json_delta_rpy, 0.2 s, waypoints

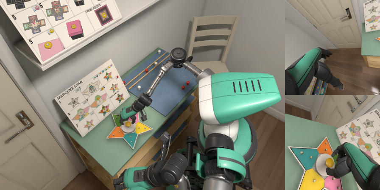R 540 -53 67, 1 0 -100, 94 33 1, 27, tips 15 18 124, 15 76 125, 6 43 74, -10 40 66, -22 39 59. L 382 371 427, 0 0 -100, -99 -16 0, 96, tips 15 12 123, 21 -106 124, 4 -106 125, -13 -107 122, -28 -104 102. Base. Camera 317 569 1158, 13 -61 -78, -98 -20 0

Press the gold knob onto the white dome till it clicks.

{"right": {"position": {"x": 0.4, "y": -1.1, "z": 8.0}, "thumb": {"thumb_x": 0.0, "thumb_y": 0.1, "thumb_z": 0.0}, "index": {"index_x": 0.0, "index_y": -1.0, "index_z": 0.0}, "middle": {"middle_x": 0.0, "middle_y": 0.2, "middle_z": -0.1}, "ring": {"ring_x": 0.0, "ring_y": 0.1, "ring_z": -0.3}, "little": {"little_x": 0.0, "little_y": 0.1, "little_z": -0.2}}, "left": {"position": {"x": -0.4, "y": -0.3, "z": 0.4}}, "base": {"forward": 0.2, "left": 0.0, "turn_left": 0.0}}
